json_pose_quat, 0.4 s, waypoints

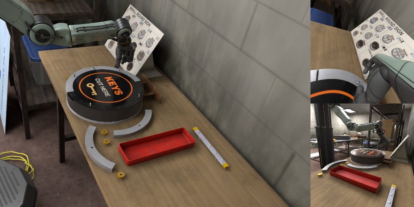R 757 -106 105, -12 -9 -99, 80 58 -15, 26, tips 22 25 129, 22 88 131, 8 53 89, -13 49 80. Base. Camera -54 -1223 908, 57 57 -59, 78 -61 16
{"arm": {"position": [0.757, -0.106, 0.105], "rotation": [0.036, -0.455, -0.887, 0.067], "gripper": 0.026, "thumb": [0.022, 0.025, 0.129], "index": [0.022, 0.088, 0.131], "middle": [0.008, 0.053, 0.089], "ring": [-0.013, 0.049, 0.080]}, "base": [0.000, 0.000, 0.000]}

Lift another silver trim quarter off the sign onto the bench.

{"arm": {"position": [0.757, -0.106, 0.071], "rotation": [0.037, -0.459, -0.885, 0.065], "thumb": [0.022, 0.025, 0.128], "ring": [-0.013, 0.049, 0.079]}}
